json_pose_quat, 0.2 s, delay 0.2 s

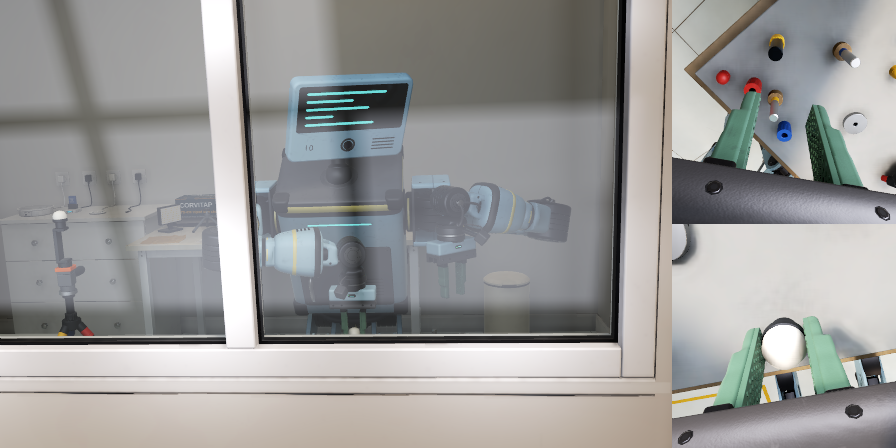R 375 48 67, 0 0 -100, 0 -100 0, 30. L 432 286 191, 1 1 -100, 64 -77 0, 37. Base. Camera 2051 221 643, -98 -12 -17, -11 99 -4
{"right": {"position": [0.375, 0.048, 0.067], "rotation": [0.001, 1.000, -0.001, -0.001], "gripper": 0.030}, "left": {"position": [0.432, 0.286, 0.191], "rotation": [0.004, -0.941, -0.338, -0.008], "gripper": 0.037}, "base": [0.000, 0.000, 0.000]}

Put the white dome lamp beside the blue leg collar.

{"right": {"position": [0.348, 0.111, 0.042], "rotation": [-0.001, 1.000, 0.000, 0.000], "gripper": 0.000}, "left": {"position": [0.432, 0.285, 0.191]}}
